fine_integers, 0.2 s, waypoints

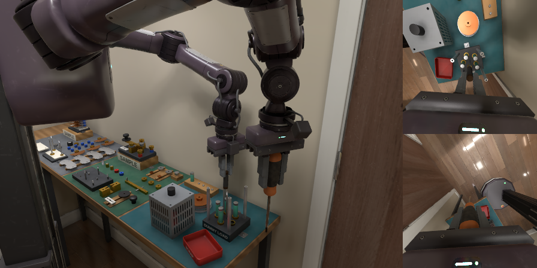R 431 -251 333, 0 1 -100, -100 -1 0, 29. L 453 31 206, 1 0 -100, 98 19 1, 15. Base. Camera 116 -721 647, 30 88 -36, 94 -33 -1
43127,-25137,33340,-22331,22049,80,2884,45290,3131,20618,20014,24170,60,1470,0,0,0

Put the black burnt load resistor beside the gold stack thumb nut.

43128,-25055,33389,-22374,22092,-11,27,44193,7726,19350,19997,24180,34,0,-44,19,5
